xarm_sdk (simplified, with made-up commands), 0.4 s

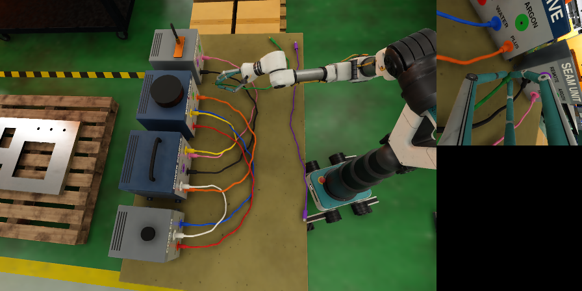R 516 -565 76, 80 -29 -53, -5 -90 42, 10, tips 0 -12 200, 8 4 198, -12 9 200. Base. Camera 580 96 1089, 2 -34 -94, -96 27 -12
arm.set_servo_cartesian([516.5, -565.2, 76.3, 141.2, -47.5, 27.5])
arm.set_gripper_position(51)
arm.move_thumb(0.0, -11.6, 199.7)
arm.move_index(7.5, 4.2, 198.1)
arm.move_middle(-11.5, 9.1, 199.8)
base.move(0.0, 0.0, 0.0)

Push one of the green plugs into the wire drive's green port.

arm.set_servo_cartesian([552.1, -519.3, 107.7, 145.9, -46.5, 25.9])
arm.set_gripper_position(0)
arm.move_thumb(0.0, -9.1, 198.2)
arm.move_index(8.6, 4.2, 198.2)
arm.move_middle(-8.4, 6.1, 198.2)
base.move(0.1, 0.0, 0.0)
